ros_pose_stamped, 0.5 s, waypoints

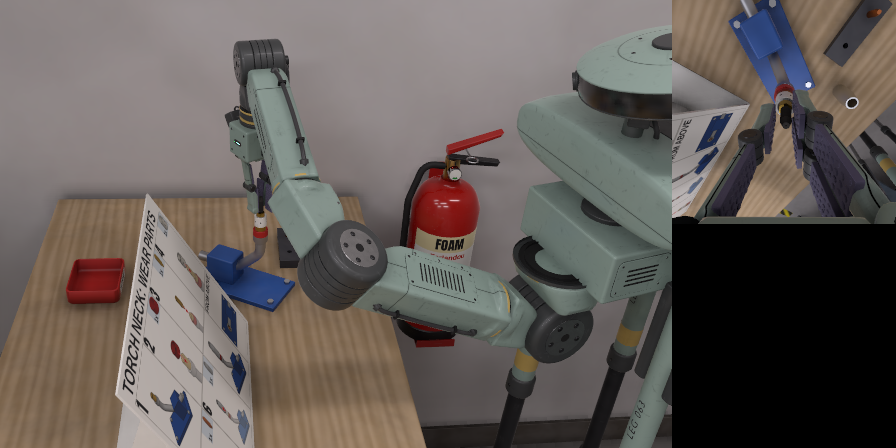R 570 -357 195, -1 0 -100, -95 -31 1, 15. Base. Camera 904 709 863, -35 -77 -54, -93 38 6
pose: {position: {x: 0.5702, y: -0.3574, z: 0.1951}, orientation: {x: 0.809, y: -0.588, z: -0.003, w: 0.002}}
gripper: {position: 0.0150}
base: {forward: 0.0000, left: 0.0000, turn_left: 0.000}

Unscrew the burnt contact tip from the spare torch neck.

pose: {position: {x: 0.5707, y: -0.3570, z: 0.1951}, orientation: {x: 0.840, y: -0.543, z: -0.003, w: 0.002}}
gripper: {position: 0.0044}
base: {forward: -0.0001, left: 0.0000, turn_left: 0.000}
